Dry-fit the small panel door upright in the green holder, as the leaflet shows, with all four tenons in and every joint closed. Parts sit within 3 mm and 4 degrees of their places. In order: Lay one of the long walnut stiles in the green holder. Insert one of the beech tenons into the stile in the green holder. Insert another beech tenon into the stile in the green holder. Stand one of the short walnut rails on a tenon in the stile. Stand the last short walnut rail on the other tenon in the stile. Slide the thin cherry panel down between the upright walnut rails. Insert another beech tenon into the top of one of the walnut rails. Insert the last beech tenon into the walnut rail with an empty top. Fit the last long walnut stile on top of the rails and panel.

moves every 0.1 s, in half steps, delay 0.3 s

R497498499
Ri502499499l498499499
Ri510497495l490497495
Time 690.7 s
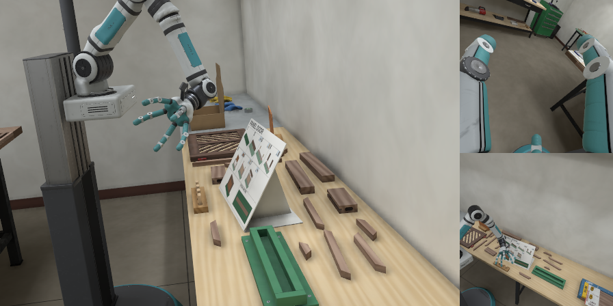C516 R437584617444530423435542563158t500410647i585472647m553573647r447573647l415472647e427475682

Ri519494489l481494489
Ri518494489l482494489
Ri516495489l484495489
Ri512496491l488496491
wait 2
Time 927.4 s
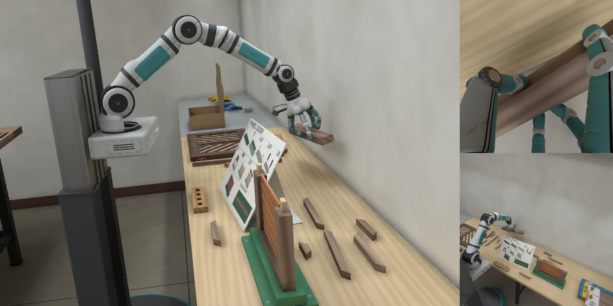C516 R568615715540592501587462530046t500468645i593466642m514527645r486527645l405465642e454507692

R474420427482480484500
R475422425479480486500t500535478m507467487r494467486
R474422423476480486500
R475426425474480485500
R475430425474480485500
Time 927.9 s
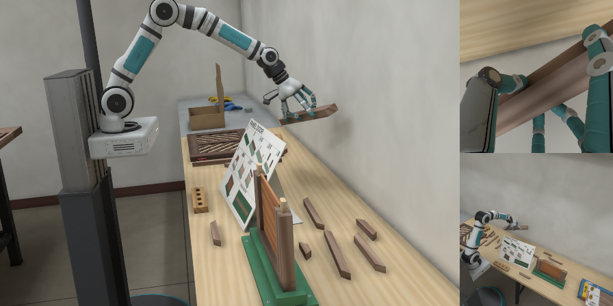C516 R562593696555584497572455552047t500468645i593466642m515527646r485527645l405465642e437492684

R476434427474480487500
R476438427474482485500
R475444429472482486500
R476448431472482486500
R480450434472482486500
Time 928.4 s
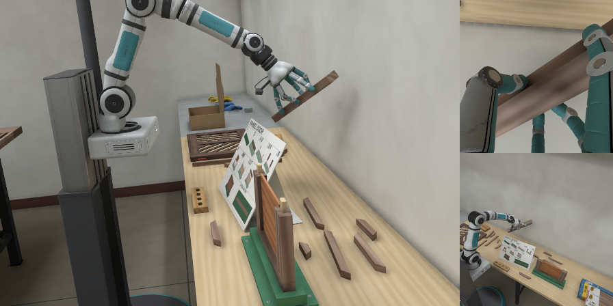C516 R557576678566575490556460573047t500467645i593466642m516527646r485527645l405465642e423486680

R480452434472484486500
R478456435470484487500
R479460436470484487500
R482464437468484488500
R484466436469484489500
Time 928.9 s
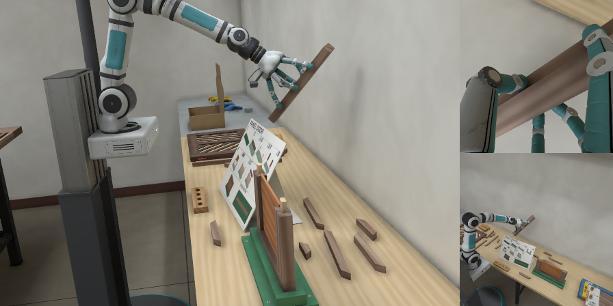C516 R551561657578560484535478591047t500467645i593466642m516527646r485527645l405465642e409482677

R484470436470486491500
R484470436467486490500
R484474436466486491500
R484478436467486493500
R486482437468486495500
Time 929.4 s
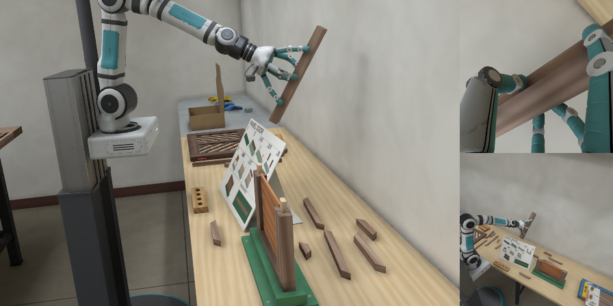C516 R548554642586548481521500598047t500467645i593466642m516527646r485527645l405465642e404481676

R487486439468486495500
R489490438468486495500
R489492438468486495500
R491496437468486495500
R491500437468486495500
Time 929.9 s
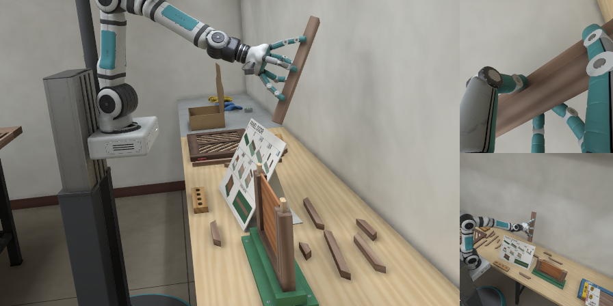C516 R545548624592536481507533594047t500467645i593466642m516527646r485527645l405465642e404481673

R492502443471488497500
R492504452474490498500
R494502464481494499500
R495500478490498499500
R495496491495500498500
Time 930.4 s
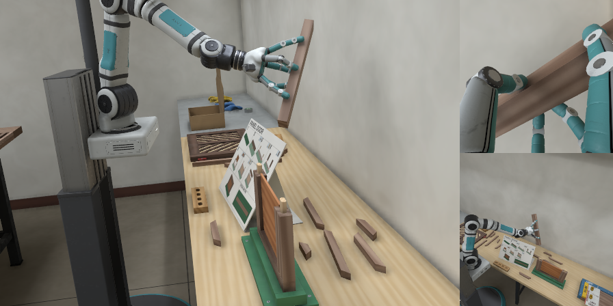C516 R543548608595527484496559581047t500467645i593466642m516527646r485527645l405465642e409483667

hold
hold
hold
hold
hold
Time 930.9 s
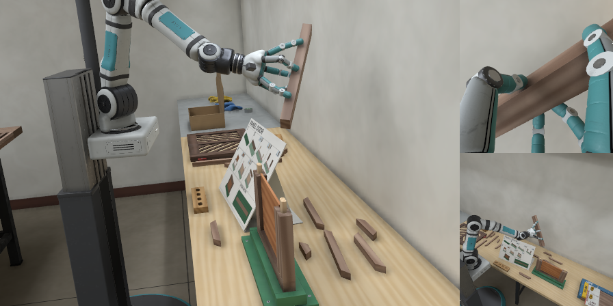C516 R543549604595525484495565576047t500467645i593466642m516527646r485527645l405466642e410483666

R498498501
hold
R496498502
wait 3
B496498500
B486492500
R495496498 B472485500
R490494494501498497500 B461478500
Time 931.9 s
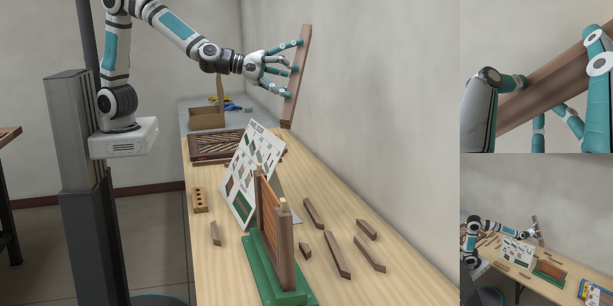C516 R543549604595525484495565576047t500467645i593466642m516527646r485527645l405466642e410483666

B454475500
B454475500
B460479500
B472485500
B487492500
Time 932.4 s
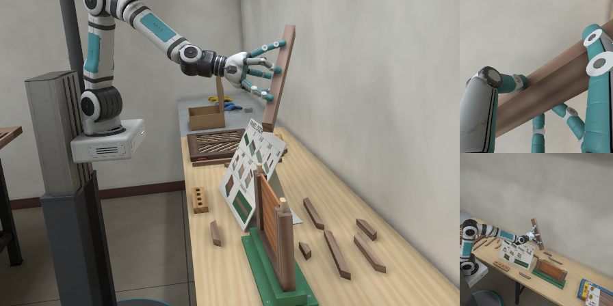C516 R524549594596525485495565576047t500467645i593466642m516527646r485527645l405466642e390483654

hold
hold
hold
hold
hold
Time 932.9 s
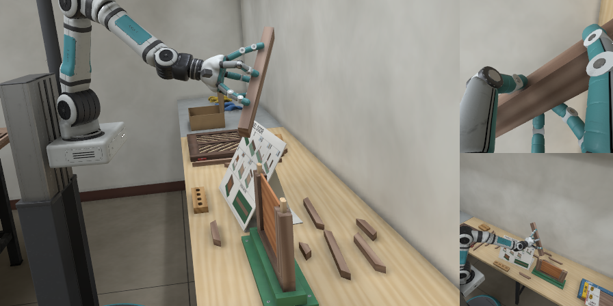C516 R514549588596525485495565576047t500467645i593466642m516527646r485527645l405466642e382483649

hold
R497498499
hold
hold
R500504491497498499500
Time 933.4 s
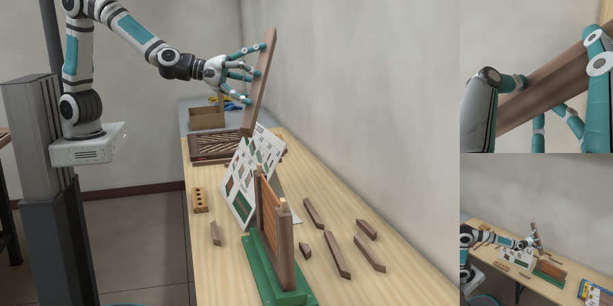C516 R514549588596525485495565576047t500467645i593466642m516527646r485527645l405466642e383483649

R500514479493496499500
R503528460485492501500
R508542443480488502500
R508554427475486500500
R508560418472484499500
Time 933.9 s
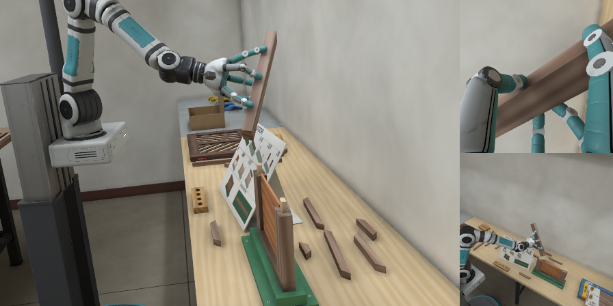C516 R515553584596524487492570571047t500467645i593466642m516527646r485527645l405466642e386485645

R505562417470484498500
R502562419470484498500
R498560421469482497500
R495558423470482496500
R492558427469484494500
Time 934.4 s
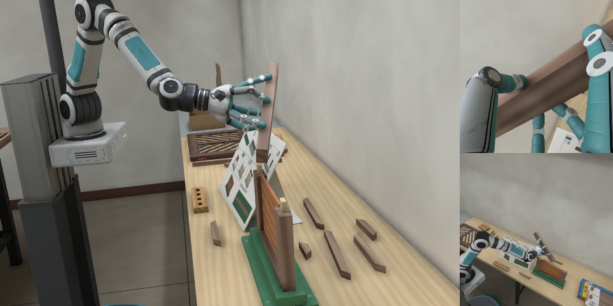C516 R518570562597522495483585549047t500468645i593466642m516527646r485527645l405466642e399497626

R490556431468484492500
R487556434468484492500
R484552438470486491500
R485544447473488492500
R486536458477490492500
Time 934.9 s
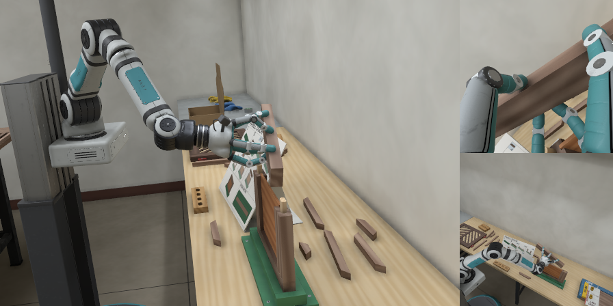C516 R517586542598517506482597519047t500468645i593466642m516527646r485527645l405466642e406516605

R489524472484492495500
R493514483489496497500
R496502493
hold
hold
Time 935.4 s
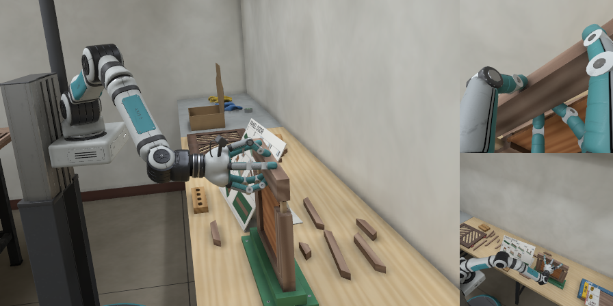C516 R514596532598513512487599499047t500468645i593466642m516527646r485527645l405466642e407530595

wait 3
R497496504
hold
R497494504
hold
hold
R499496503500498500500
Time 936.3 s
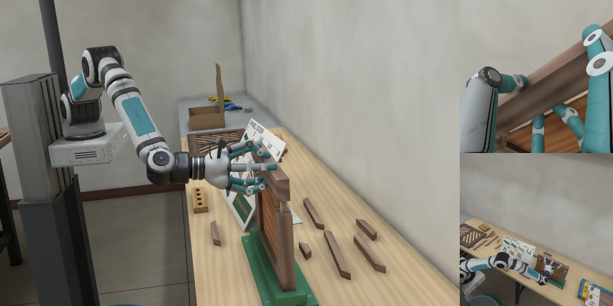C516 R514596532598513512487599498047t500468645i593466642m516527646r485527645l405466642e407530595

R499498503
R498500501
R498500501
R498502501
R499506503
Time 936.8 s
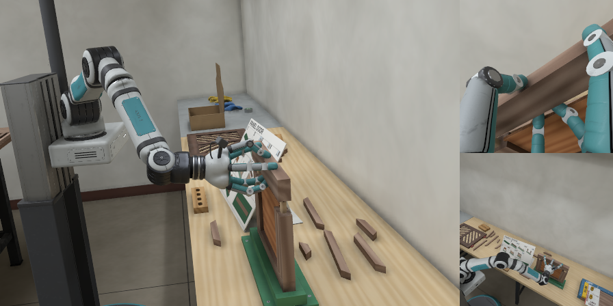C516 R514596532598513513487599498047t500468645i593466642m516527646r485527645l405466642e407531595

R499506503
R498506501
R496508502m505467485l503504502
R496508502
R499506503
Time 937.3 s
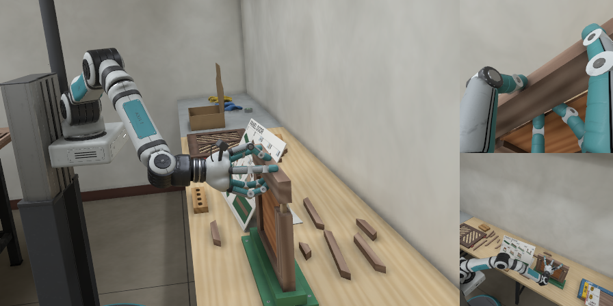C516 R514598531598513513487599498047t500467645i593465642m516526646r485527645l405466642e407532595

Rm503468485r495467486l503503502
Rt500537477m502467485r496466486l503503502
R496500502
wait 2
R497496504
R497494504507500501500
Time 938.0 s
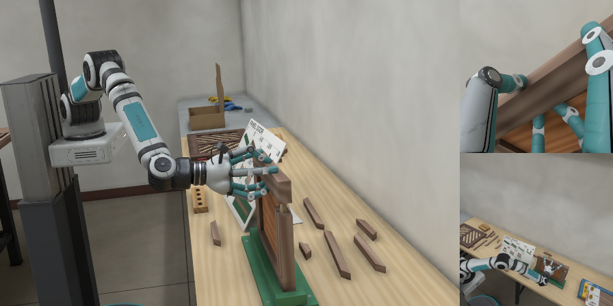C516 R514600531598513513487599496047t500467645i592462642m517526646r485527645l407468643e408533594

R498490501
R498488501509502500500
R497486504510502501500
R497484504510500501500
R496488502
R496492502504500500500
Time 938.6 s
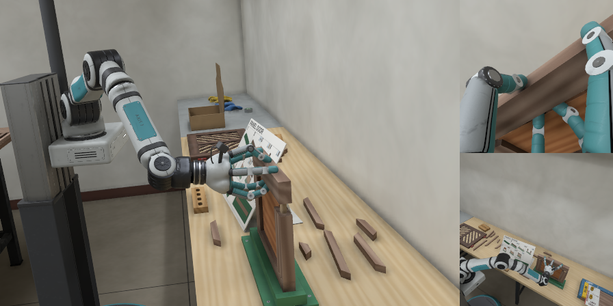C516 R514598531598513512487599499047t500467645i592463642m517526646r485527645l407468643e407532595

hold
hold
hold
hold
R499500503
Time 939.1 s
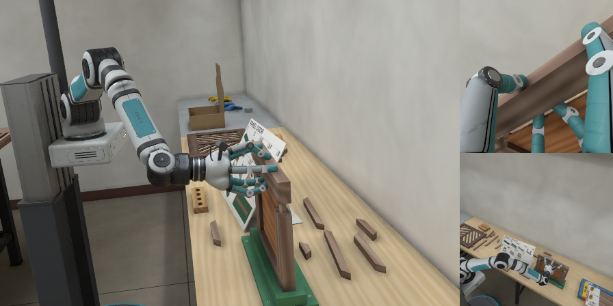C516 R514597531598513513486599503047t500467645i593463642m517526646r485527646l408467643e407531595

R499502503500500500500
R496506502
R496510502
R496512502
R497510504
R498508501
R498506501
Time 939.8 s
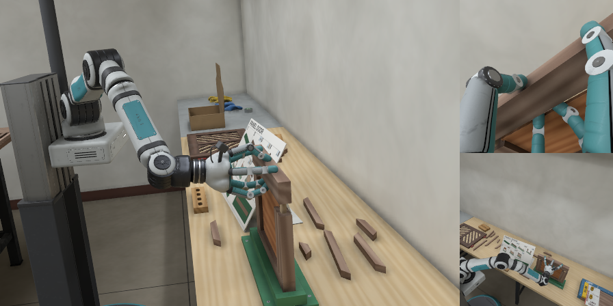C516 R514599531598513513487599500047t500467645i592461642m518526646r485527645l408469644e408533594

hold
R497504504t500536477m502469486r495466485l502502501
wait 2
R496500502
R496498502t500537476m501468485l502502501
R498494501510500501500
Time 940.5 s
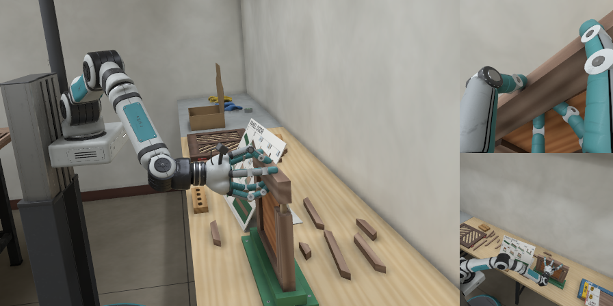C516 R514600532598513513487599499047t500467645i592460641m518525646r485527646l409469644e408533594

R498490501513500502500
R497486504
R497486504510502501500
R497488504
R496492502
R496494502
